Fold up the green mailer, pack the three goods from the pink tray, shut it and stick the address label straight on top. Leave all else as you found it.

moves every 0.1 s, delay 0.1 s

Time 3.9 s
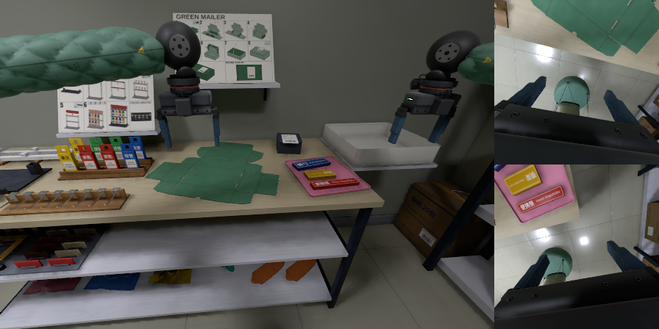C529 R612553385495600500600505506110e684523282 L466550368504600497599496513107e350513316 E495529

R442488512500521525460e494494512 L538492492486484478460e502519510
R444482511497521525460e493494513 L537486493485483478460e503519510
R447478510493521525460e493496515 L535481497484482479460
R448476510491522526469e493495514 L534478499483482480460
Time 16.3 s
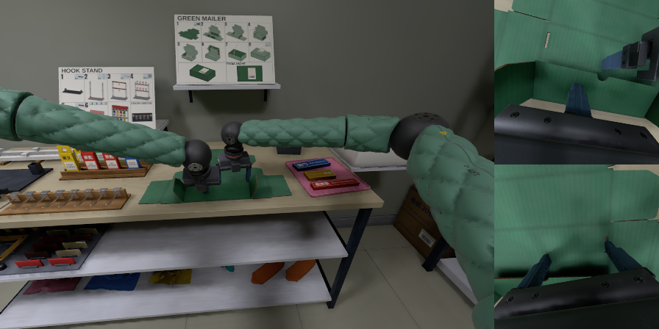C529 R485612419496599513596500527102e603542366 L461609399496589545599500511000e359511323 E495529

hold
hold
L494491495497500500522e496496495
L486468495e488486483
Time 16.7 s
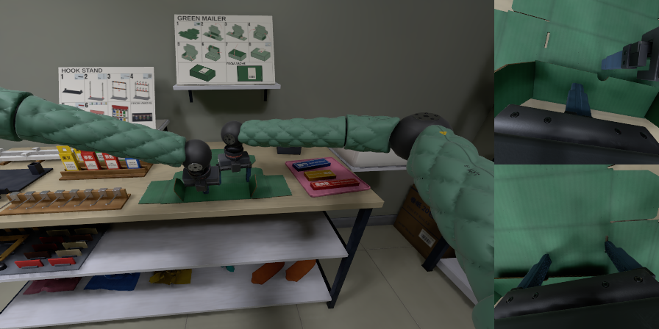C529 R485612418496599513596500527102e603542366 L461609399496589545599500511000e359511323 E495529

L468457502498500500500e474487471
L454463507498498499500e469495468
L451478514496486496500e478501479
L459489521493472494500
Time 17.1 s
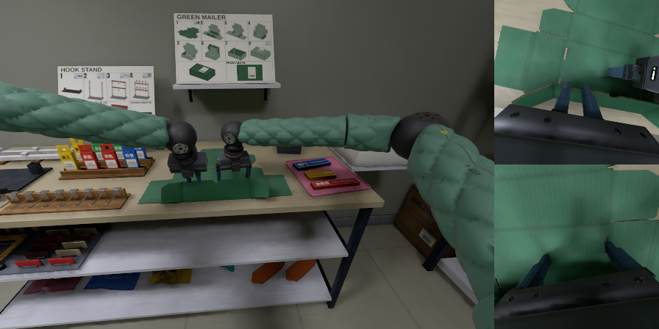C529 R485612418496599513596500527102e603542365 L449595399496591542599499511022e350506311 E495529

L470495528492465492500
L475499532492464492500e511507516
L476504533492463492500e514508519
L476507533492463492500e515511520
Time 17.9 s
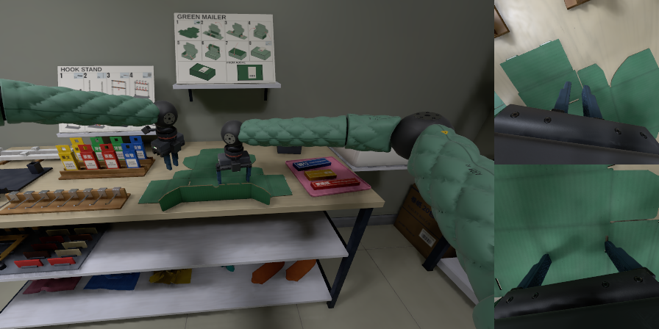C529 R485612418496599513596500527102e604541365 L425597421491599513548492588022e353512318 E495529

L483528518494472494500e508525517
L489528512497482496500e506523514
L495520505499492498500e505516510
L500513502
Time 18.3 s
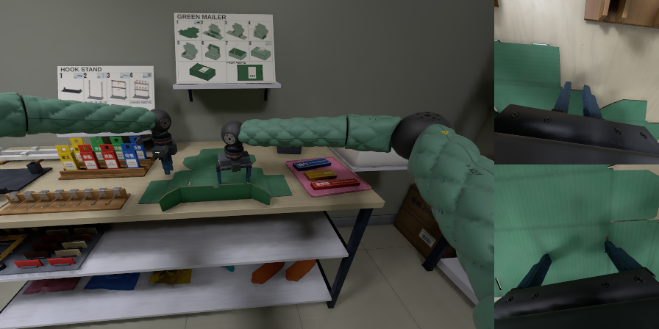C529 R485612417496599513596500527102e604542364 L416608430499600501504499600022e355521323 E495529

L506504501
L510501500501500501500
L509499500507500501500
L505498500513500501500
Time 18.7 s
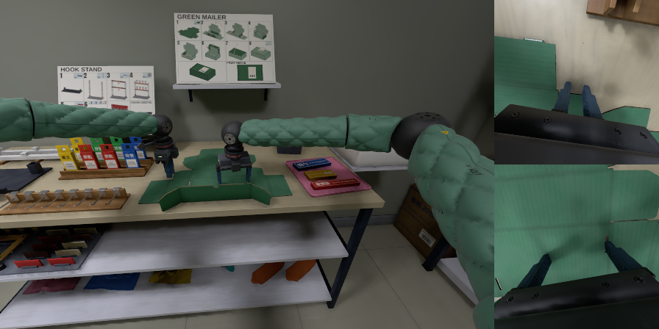C529 R485612418496599513596500527102e604542364 L416613431500600500499500600022e357522325 E495529

L504497499518501501500
L504497499517499501500e490494489
L505498499511490498500e496495494
L506499499504482493500e499502500
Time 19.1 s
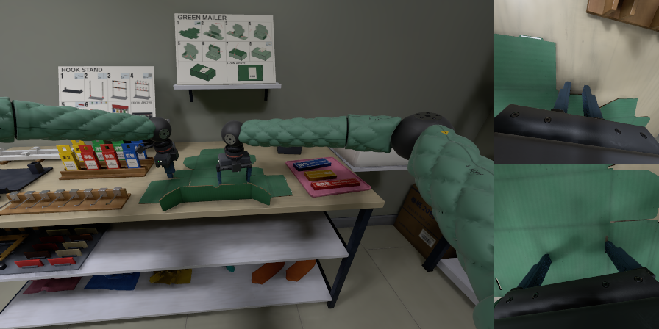C529 R485612418496599513596500527102e604542365 L417612432497597522498478597022e352519319 E495529

L507498499501485483500e487516494
L507496500502494475500e474530486
R500517500501499500500 L507495499503499470500e467540480
L508493499502502471500e472543483
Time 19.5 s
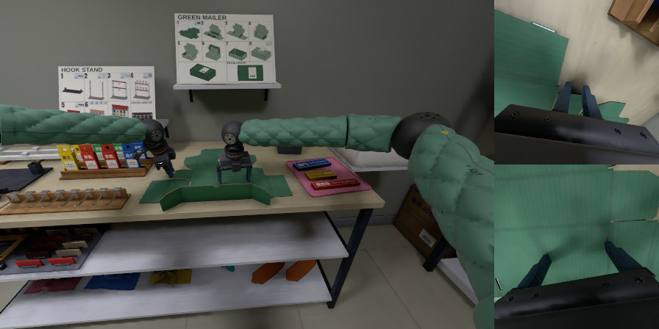C529 R485612418496599513596500527102e604542365 L418611431512595527475476594021e345523314 E495529

L513487500498512479500e489535498
L519482500495521490479
L528479500491520496500
L531482499489515499500
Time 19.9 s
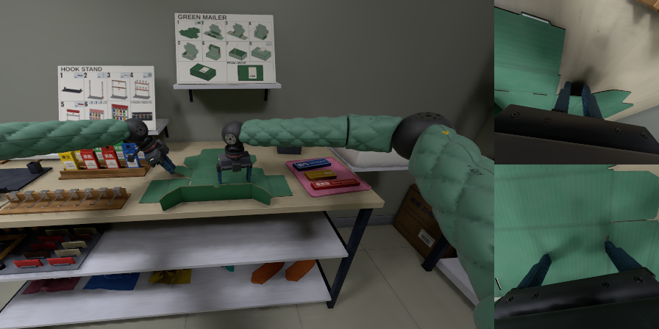C529 R486612418496599513596500527102e605542365 L422606432542588521484485598022e339535311 E495529

L532487500498520503500
L530491501509529505500e523500522
L530497502515536506500e521504520
L528503502517538506500e520506519
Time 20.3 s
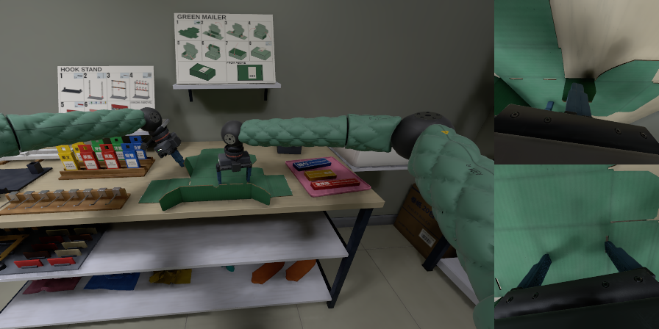C529 R485612418496599513596500527102e604541364 L434601432543590504515488598000e348535320 E495529

L526510502517539506500
L523515501516540506500
L517517501515539505500e515515515
L511515500514538504500
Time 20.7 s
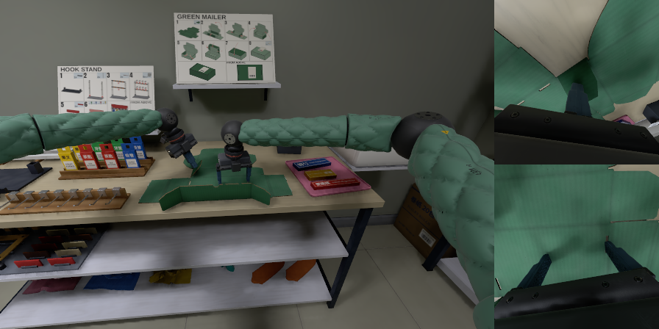C529 R485612418496599513596500527102e604541365 L444604433537593504566471569000e354538327 E495529

L507511500513534503500
L504504500511530503500
L504484502506521507500e515492510
L504465504503513513500e524472513
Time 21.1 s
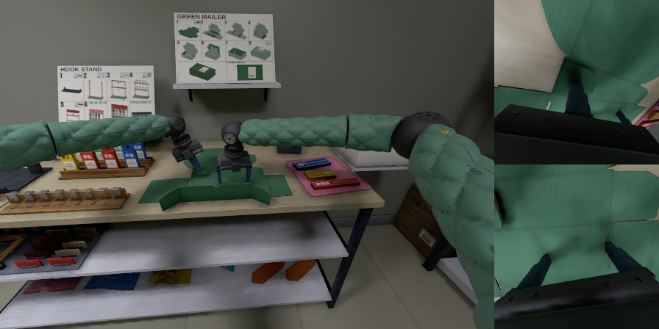C529 R485612418496599513596500527102e604541364 L447609434533594504592467523000e356542329 E495529

L496453506501506516500
L483455506499502517540
L473470506498500516540
L471488506498499514540e514485505
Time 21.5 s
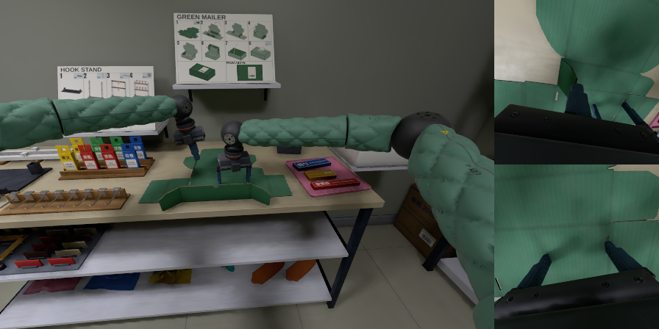C529 R485612418496599513596500527102e603541365 L444593436514599502599486510003e363529332 E495529

L479511505499499509521e510500507
L493528504500500504500e507513508
L499535502e506519509
L501532501500500500474e505519508
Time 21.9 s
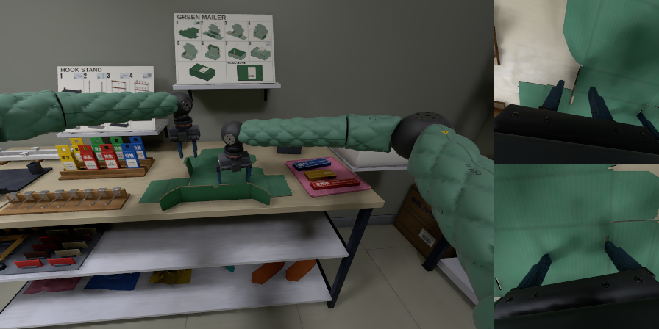C529 R485612418496599513596500527102e604541365 L436596438500600500599500511046e366527333 E495529

L502520499e504514506
L502509499500500500460
L501502499501500500460
L501500499501500500475
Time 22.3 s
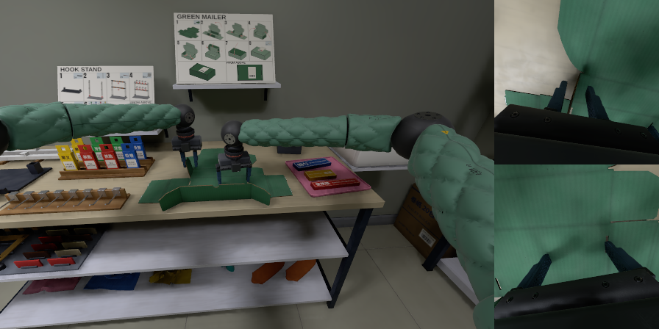C529 R485612418496599513596500527102e604541364 L437606438500600500599500511025e366531335 E495529

L500498500500500500500
hold
hold
L500495497
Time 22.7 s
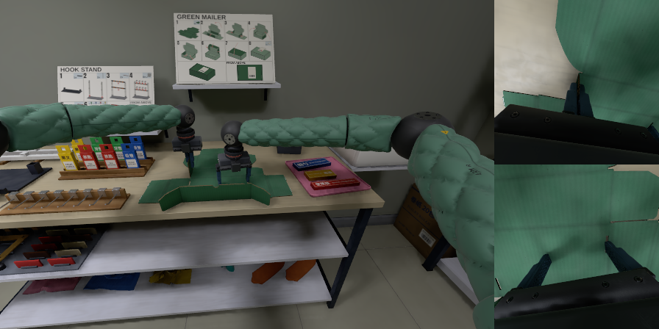C529 R485612418496599513596500527102e603541364 L437606438501600500599499511002e366531335 E495529

L501491494
L501487488
L502483483
L504482478
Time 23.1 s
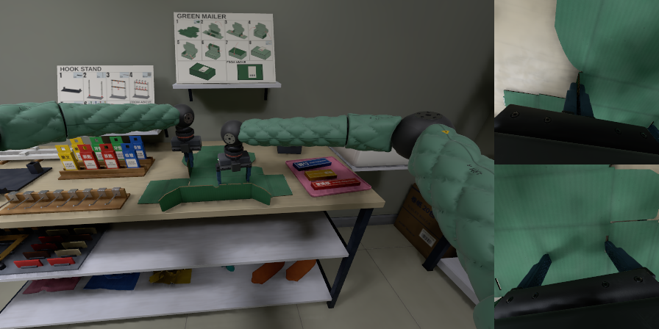C529 R485612417496599513596500529102e604541364 L437604435500600503599500512003e364530332 E495529

R502517501 L505483474e496494496
L506487472e494495494
L506492471e494498495
L506497471
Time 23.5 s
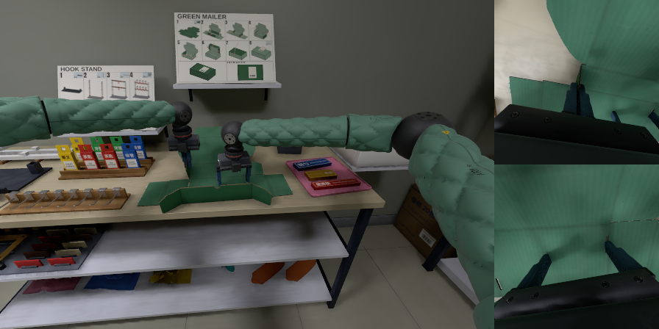C529 R485612417496599513595500530102e604541364 L438600427499600503599500513003e360526328 E495529

L507502471
L506506475
L506509479
L505511483
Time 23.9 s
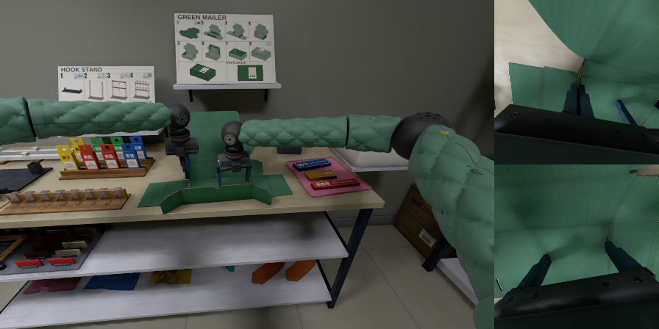C529 R485612417496599513595500531103e604542365 L439600418500600504599499513003e355526324 E495529

L505513486
L504519489
L504526492496503500500e505511507
L503532496
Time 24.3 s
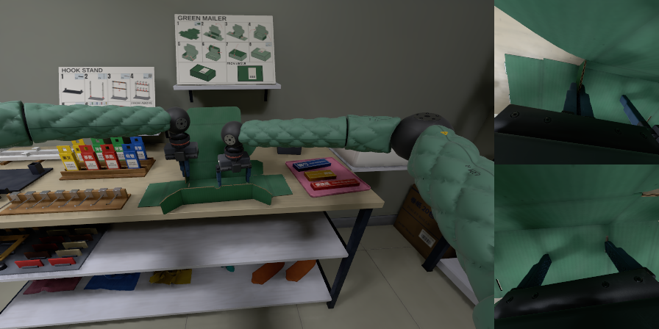C529 R485612418496599513595500531103e604542365 L439603414500600503599499513003e353527324 E495529

R502513502500505500460 L503536499
R500497502500513500460 L502535502
R502479501498520501460e496489500 L501532502
R517469502491515508460e520495492 L501524500
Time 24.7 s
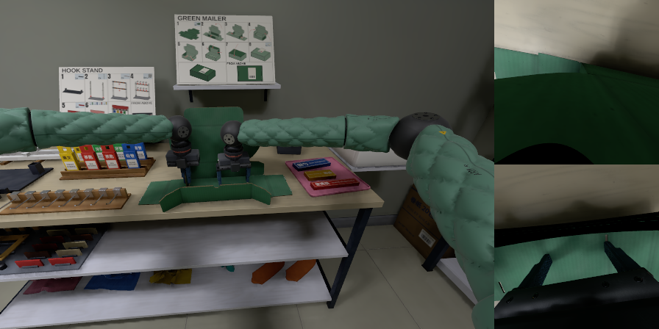C529 R485611418497599513598500520088e603542365 L440610414500600502599500511003e353529324 E495529

R537471502486505517460
R553484505487500526460
R557493509493499531462
R556497512497500532500e567546463
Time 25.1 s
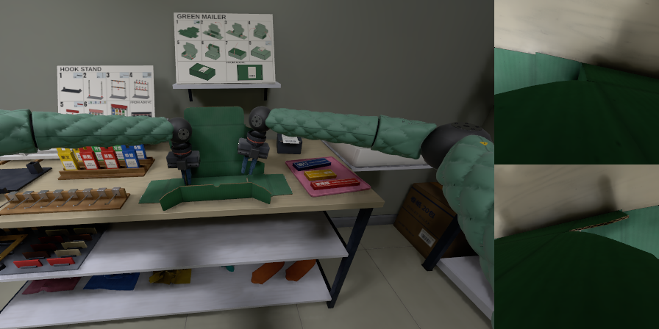C529 R500602420472596497595529510009e620546358 L440611414500600503599500510002e353530324 E495529

R554498514498500531500e557543462
R542499521498500527500
R529501529498500521500
R510501532499500513500
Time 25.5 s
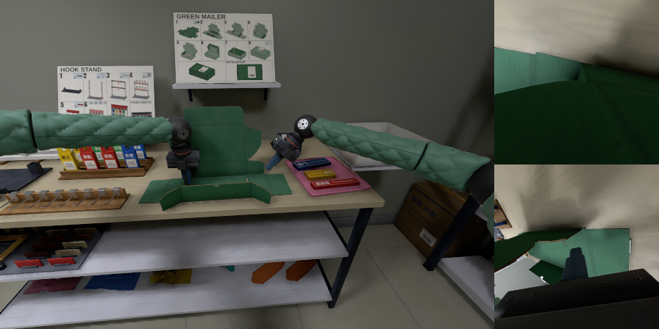C529 R519601428435576494575565508000e644562343 L439611414500600503599500510002e352530324 E495529

R492500529
R473499515e473504520
R462498499501500499500e476500517
R473498484507500496500e494492505
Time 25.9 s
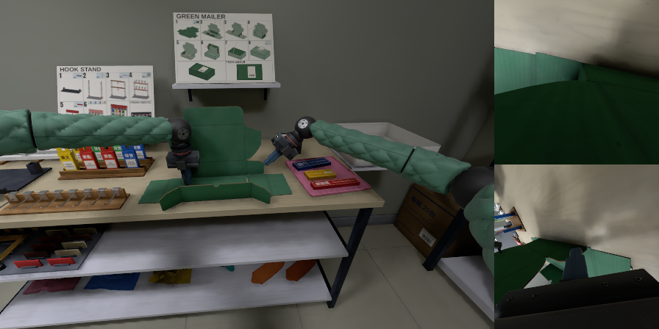C529 R515602437430571493570571507000e639568347 L439611414500600503599500510002e352530323 E495529

R491499475515501492500
R500499471520503486500
R495499471521504481500
R486499474519505478500
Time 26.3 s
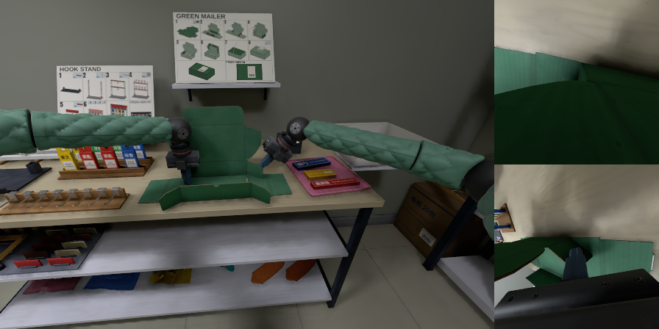C529 R510601429438578508578560518000e642561345 L439611414500600503599500510002e352530323 E495529

R478499476516507476500
R473499482513509476500
R472499489510509478500
R472499496506508482500
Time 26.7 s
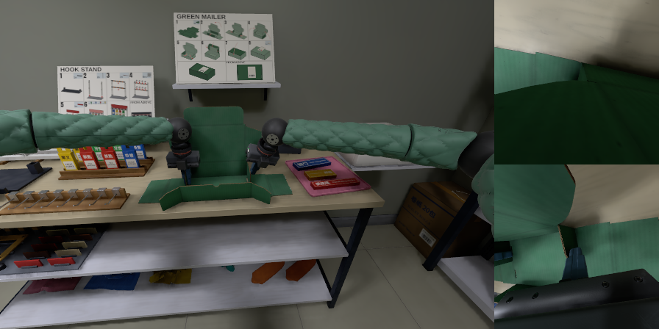C529 R502601419472589536596522519000e635547350 L440611414500600503599500510002e353530324 E495529

R470500501503506485500e447481527
R474500508501505489500
R478499512500504492500
R483500514
